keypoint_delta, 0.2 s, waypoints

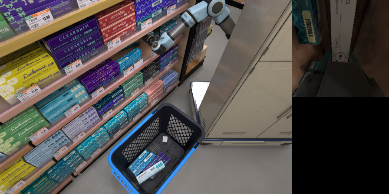R -36 663 1061, -44 3 90, 2 -100 4, 49. Camera 1402, -1 81 59, 100 1 0

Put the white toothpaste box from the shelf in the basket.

R528486463498497498499506499
